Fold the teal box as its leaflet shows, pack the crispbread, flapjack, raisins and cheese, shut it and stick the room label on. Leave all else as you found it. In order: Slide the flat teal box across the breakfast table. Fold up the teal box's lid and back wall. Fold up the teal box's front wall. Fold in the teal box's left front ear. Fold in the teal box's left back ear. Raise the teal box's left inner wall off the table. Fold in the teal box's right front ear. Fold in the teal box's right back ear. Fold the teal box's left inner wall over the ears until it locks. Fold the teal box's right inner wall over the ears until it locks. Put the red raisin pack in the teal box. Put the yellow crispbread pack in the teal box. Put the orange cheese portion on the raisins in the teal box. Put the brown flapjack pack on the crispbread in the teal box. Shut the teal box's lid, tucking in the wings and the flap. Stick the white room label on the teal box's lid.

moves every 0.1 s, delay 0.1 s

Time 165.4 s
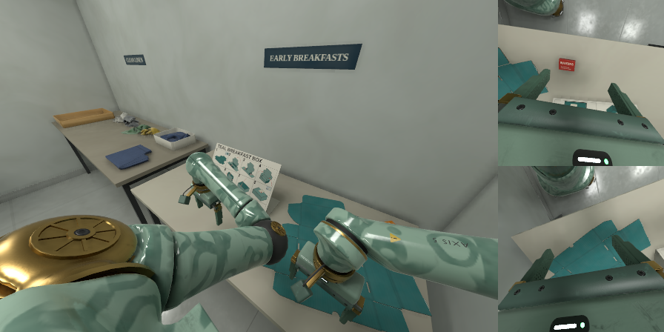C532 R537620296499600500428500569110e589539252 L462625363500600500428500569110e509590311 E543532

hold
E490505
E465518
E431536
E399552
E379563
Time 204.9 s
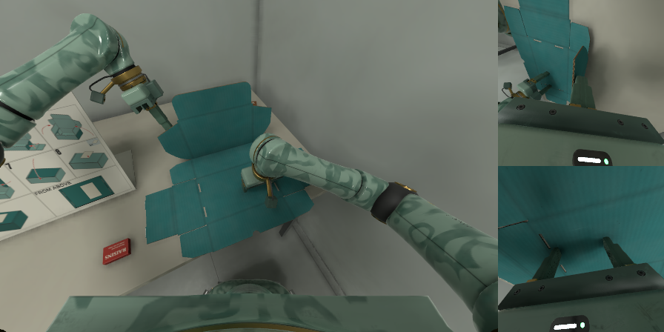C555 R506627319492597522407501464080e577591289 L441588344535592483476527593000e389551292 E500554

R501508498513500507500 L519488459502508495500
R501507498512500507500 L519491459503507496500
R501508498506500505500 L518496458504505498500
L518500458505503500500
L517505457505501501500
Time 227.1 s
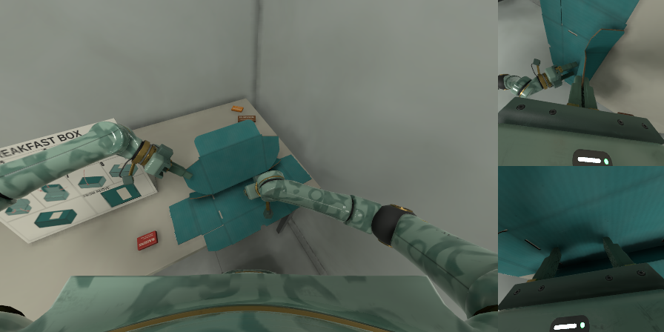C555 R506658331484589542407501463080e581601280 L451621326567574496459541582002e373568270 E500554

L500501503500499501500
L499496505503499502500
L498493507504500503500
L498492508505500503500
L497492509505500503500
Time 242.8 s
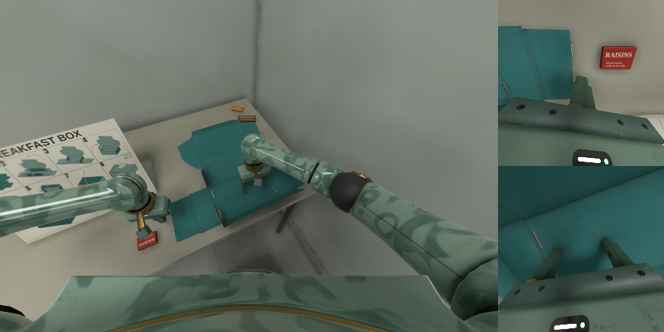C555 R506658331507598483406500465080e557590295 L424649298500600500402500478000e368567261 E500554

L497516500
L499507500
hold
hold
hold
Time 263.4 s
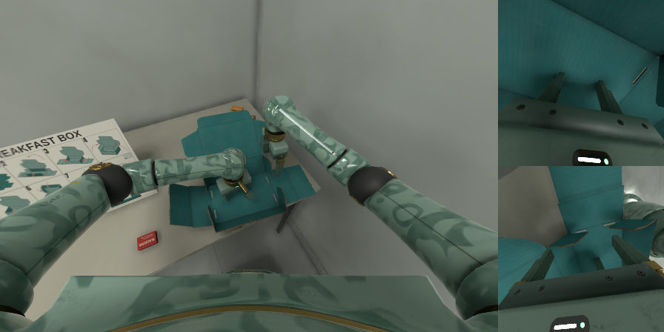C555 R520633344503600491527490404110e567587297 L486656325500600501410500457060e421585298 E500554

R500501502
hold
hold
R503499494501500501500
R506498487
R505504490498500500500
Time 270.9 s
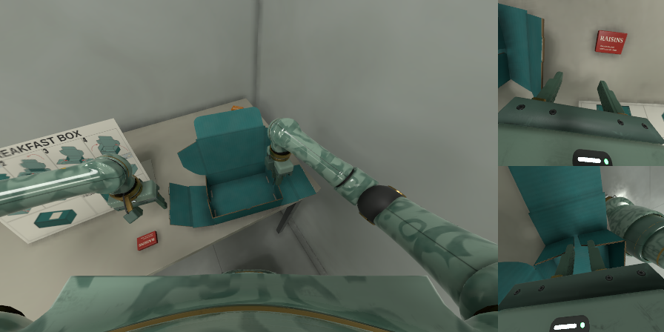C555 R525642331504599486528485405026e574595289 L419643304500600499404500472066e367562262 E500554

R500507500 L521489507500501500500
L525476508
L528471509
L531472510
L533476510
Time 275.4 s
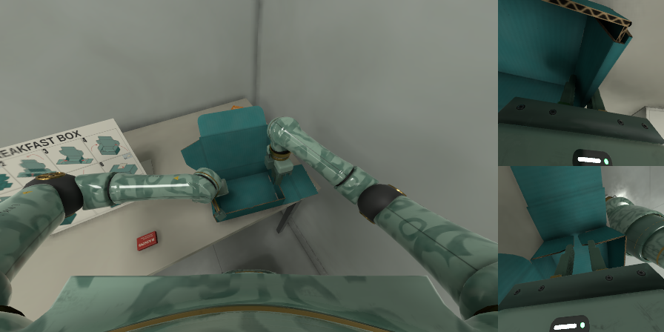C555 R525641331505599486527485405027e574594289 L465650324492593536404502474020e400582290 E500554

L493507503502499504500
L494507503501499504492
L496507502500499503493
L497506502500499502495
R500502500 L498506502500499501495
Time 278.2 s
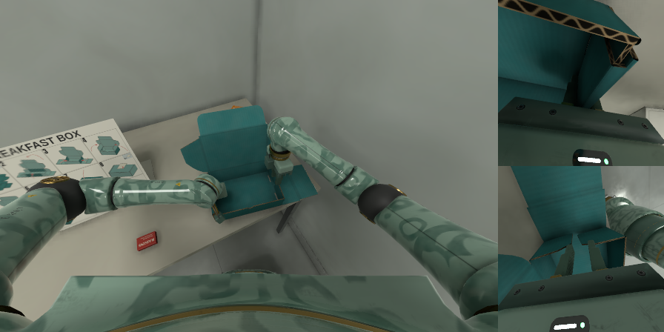C555 R525641331505599486527485405027e574594289 L463654324488591539404499473013e400584288 E500554

hold
R500495499501508500500 L499501500500500500495
R500488499501516500500 L499500500
R501484500502520500500
R503485501502520500473 L500499500
R507488502501520500500 L501499499500500501497
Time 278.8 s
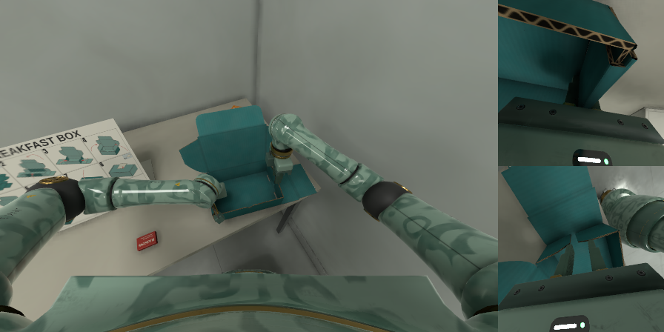C555 R525637331503599487510487401027e576592290 L462654324489591539404499473009e400584288 E500554

R510491503501520500500 L499498499
R514495504502519500500e512498497 L489499496
R516499504502519499500e512501494 L478499493
R515503503501520499500 L472500490
R514505504502520500500 L471500490
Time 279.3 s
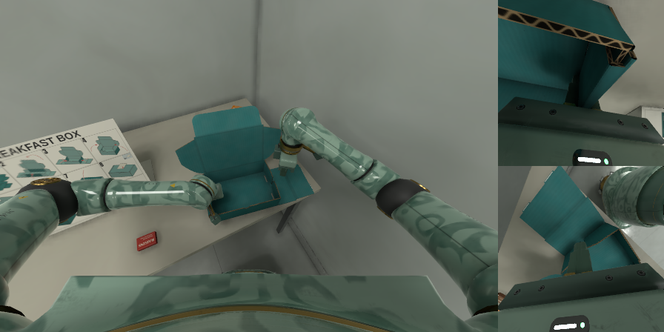C555 R531634333500600491471491405000e584590289 L457653322488591539404499473009e394582285 E500554

R513508504502519500500 L471500491
R513510503502519499500 L471500491
R510512503502520499500 L471500491
R508513502502520500500 L470500490e478487484
R506514501502520500500 L471500490e479486484
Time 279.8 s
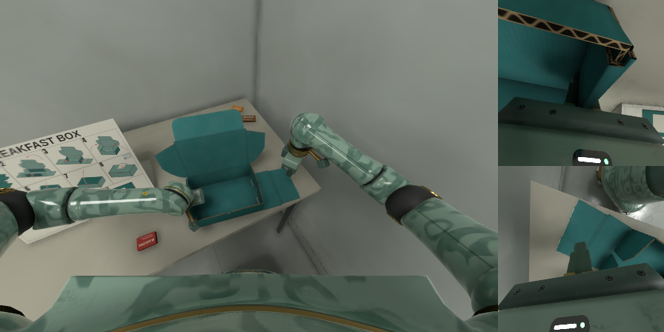C555 R538639335499600495439495421000e588592285 L442653318488591539404499473009e382577276 E500554

R505515501502520500500 L473500492e482487484
R502516501502520500500 L483502494
R500517501502519499500 L493503498
R500518500502518499500
R500518500502516500500
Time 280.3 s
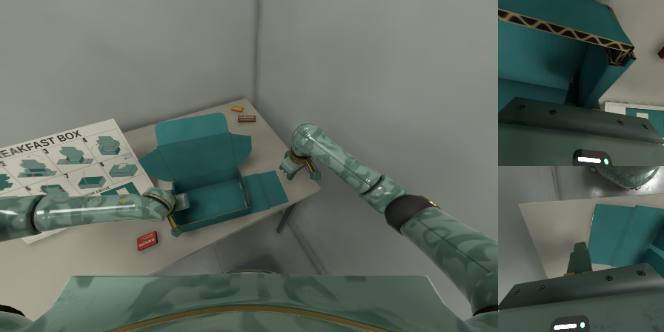C555 R539647335499600498417498444000e587595282 L433654315488591539404499473009e377574272 E500554

R500522500501511500500
R500525501
R500517500e494508494
R500507500
hold
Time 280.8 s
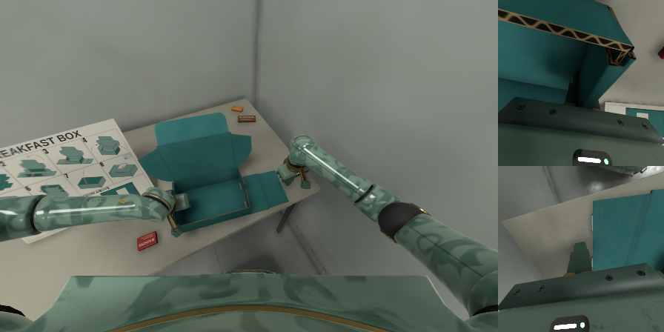C555 R539657335500600500409500458000e584600279 L433654315488591539404499473009e377574272 E500554

hold
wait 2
R500499499
R500498498
hold
hold
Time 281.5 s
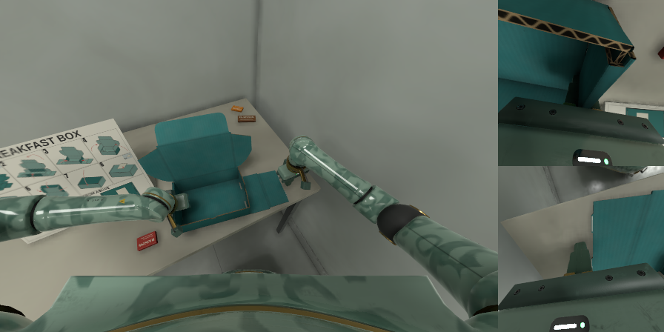C555 R539657335500600500409500458000e584600279 L433654315488591539404499473009e377574272 E500554

hold
R499500500
R498501502
R497502503
R497503504
R498504502
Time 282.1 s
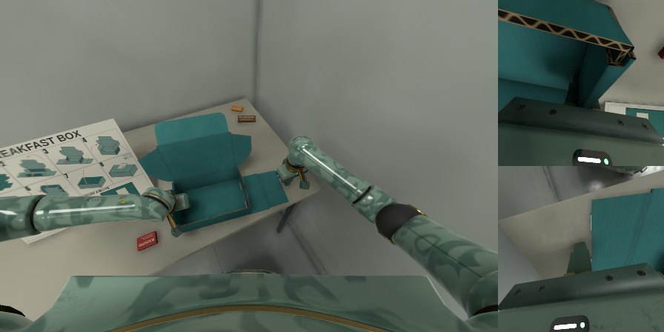C555 R538658336500600500409500458000e583600280 L433654315488591539404499473009e377574272 E500554

R499504501
R500505500
R500505500
R500505500
R500500500 L500500500
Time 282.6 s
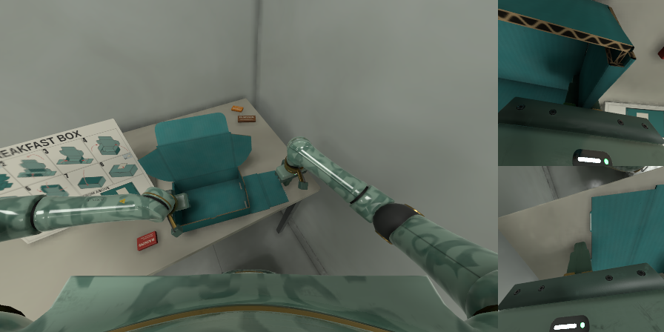C555 R538660336500600500409500458000e582600280 L433654315488591539404499473009e377574272 E500554

hold
hold
hold
hold
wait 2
R498499499
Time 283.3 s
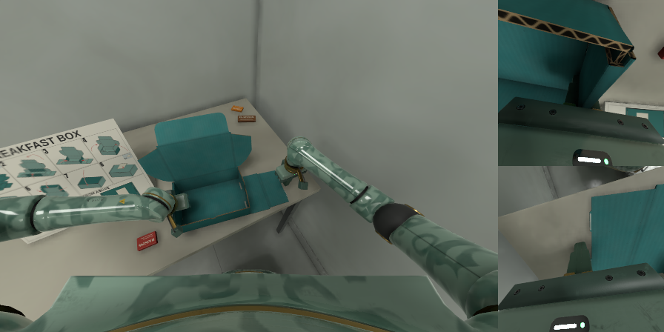C555 R538660336500600500409500458000e582600280 L433654315488591539404499473009e377574272 E500554

R496499498
R495499498
R495499498
R495499499
R495500499
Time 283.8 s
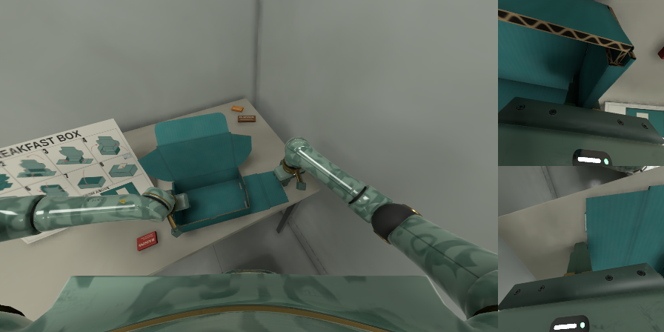C555 R536659335500600500409500458000e582600280 L433654315488591539404499473009e377574272 E500554

R496500499
R500500500
hold
hold
hold
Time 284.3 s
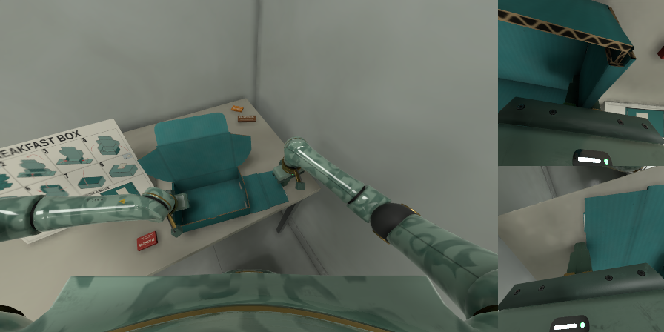C555 R536659335500600500409500457000e581600280 L433654315488591539404499473009e377574272 E500554

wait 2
R498500499500499501500
R497500498
R497500498500499500500
R497500498501499500500
R497497498503499501500
R497493498506499503500
R497489498510500507500
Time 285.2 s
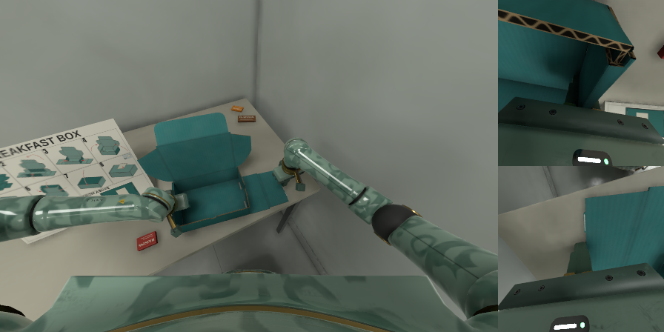C555 R535659335500600503410502457000e582601279 L432654315488591539404499473009e377574271 E500554

R496487498514500510500
R495485498517499511500
R495484498517500511500
R493484497515503513500
R492483497512506514500
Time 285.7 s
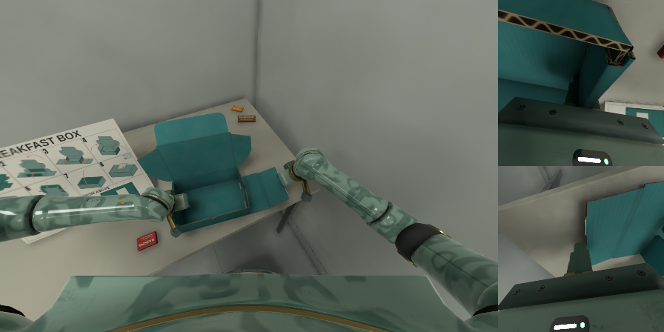C555 R534652335485594529409499458000e592603269 L432654315489591539403499474009e376574271 E500554

R490482496506508516500
R488481495500509516500
R485479494493508514500
R482476493487505511500
R478473492485500504500
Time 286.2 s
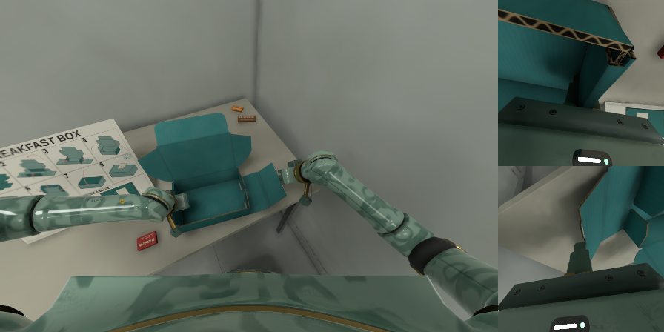C555 R528641333467588533407476473000e596603264 L433654315489591539404499474009e376574271 E500554

R474472491484496498500
R469474489484494495500
R464476488483493494500
R460481487482494494500
R458485487482496495500
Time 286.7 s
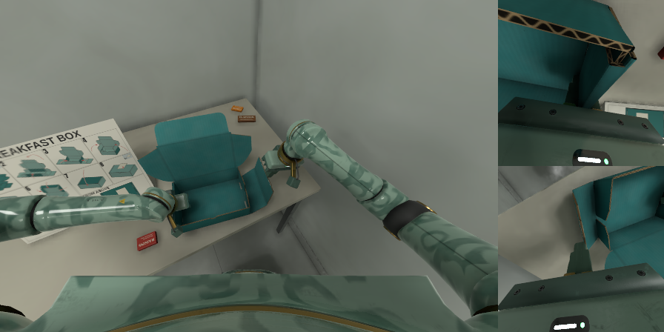C555 R512628328472596504407474473000e583595285 L433654315488591539404499473009e377574272 E500554

R458492487488498497500
R460499488495499498500e466497512
R464501489501500494500e464497510
R468499490504500488513e462489515
R482498494505500484500e469482517
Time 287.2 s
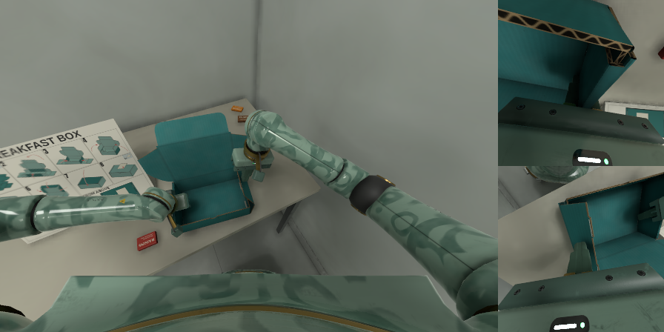C555 R494627323481598495406480474000e568591293 L433654315488591539404499473009e377574272 E500554

R495500498505500483535
R501505500503500489500
R500512500501500496524
R501517500
R501518500500500501513
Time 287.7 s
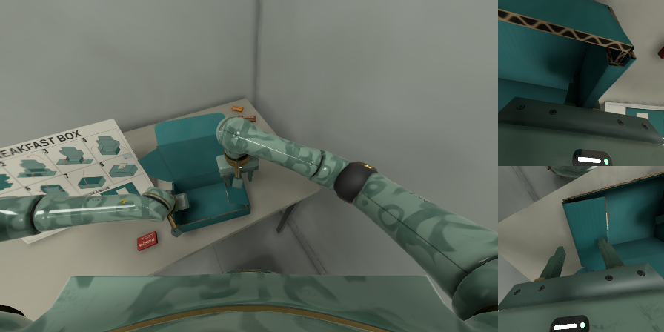C555 R491630322500600500404500473062e558587298 L433654315488591539404499473009e377574272 E500554

R499521500
R496523499
R495523499
R496523499501500500497
R497521502504500501500
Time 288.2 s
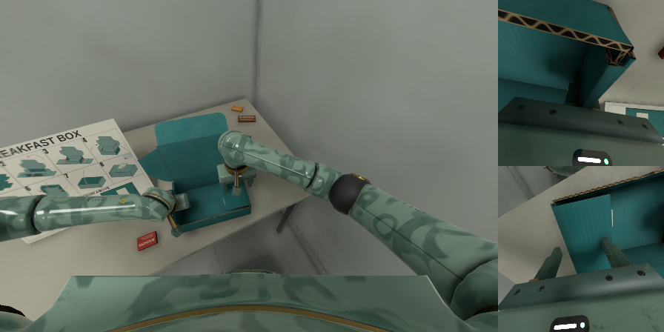C555 R489640322499600500404499473075e556591294 L433654315488591539404499473009e377574272 E500554

R499520505508500502487
R501518507511500503500
R502516509513500504486
R503514510515500504500
R503512510516500505490
